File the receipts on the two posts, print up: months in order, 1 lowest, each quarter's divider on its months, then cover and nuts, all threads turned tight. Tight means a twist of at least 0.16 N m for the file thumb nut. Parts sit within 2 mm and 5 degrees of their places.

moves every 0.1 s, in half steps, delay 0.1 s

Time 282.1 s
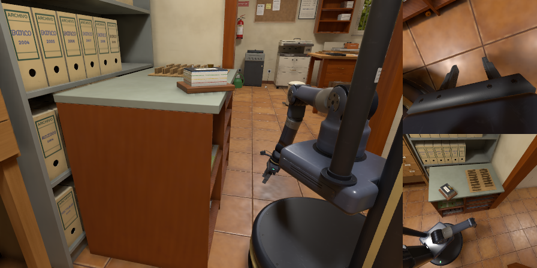C522 R598695545465594506524503597053e620559519

R467498482480538514500
R460498479479542515500
R457496478476544514500
R457494478473544513500
R460492479471544514500
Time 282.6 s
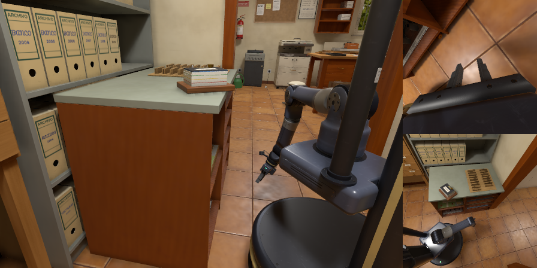C522 R587695539455589501559529575035e616560519

R458492480471544514500
R459492482471544514500
R459492482470544513500
R459490482470542513500
R462490483469542514500
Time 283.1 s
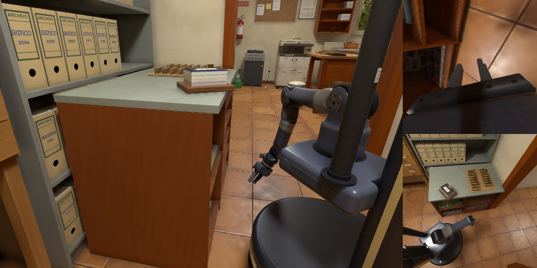C522 R576693535446584498577551538035e612561518

R463490484469542514500
R460488484468542512500
R462488483466540513500
R464488486466540513500
R465488488466540513500
